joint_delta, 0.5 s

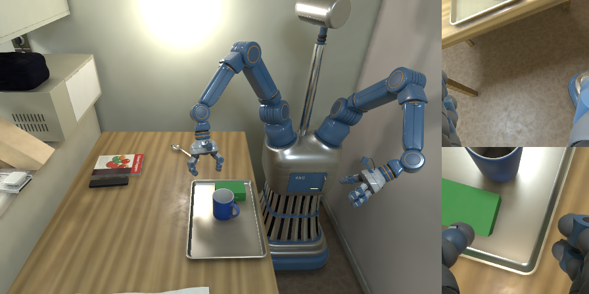R joints 37 7 -15 109 27 39 0, 363 -498 136, 48 11 -87, 26 -97 2, 74, tips 0 -49 115, 15 47 116, -15 48 117. L joints -5 37 -8 99 48 58 -49, 494 19 139, -2 -81 -58, -96 18 -22, 115, tips 0 72 116, 15 -71 117, -15 -71 117. Torso joints 37. Camera 1251 -489 833, -83 4 -56, 4 100 2

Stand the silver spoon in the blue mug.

R550470448528375556371458t500522493i500478493m500478492
